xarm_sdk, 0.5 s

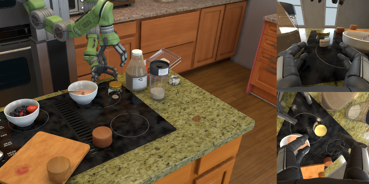R 655 -61 187, 19 4 -98, 82 54 18, 79, tips 18 -47 147, 18 48 146, -18 47 147, -18 -47 146. L 553 -30 49, 97 -24 -10, -24 -97 0, 88, tips 18 52 146, 18 -52 146, -18 -52 146, -18 52 147. Camera 1649 -797 779, -63 57 -52, 66 75 3
right.set_servo_cartesian([654.8, -60.9, 186.7, 169.4, 4.1, 122.9])
right.set_gripper_position(531)
right.move_thumb(18.5, -47.3, 146.9)
right.move_index(18.4, 47.5, 146.3)
right.move_middle(-18.4, 47.4, 146.5)
right.move_ring(-18.4, -47.5, 146.2)
left.set_servo_cartesian([552.5, -29.8, 49.0, 179.0, -84.0, -12.8])
left.set_gripper_position(596)
left.move_thumb(18.5, 52.0, 146.4)
left.move_index(18.4, -52.4, 146.4)
left.move_middle(-18.4, -52.1, 146.1)
left.move_ring(-18.4, 52.3, 146.5)

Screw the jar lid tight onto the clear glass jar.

finish()
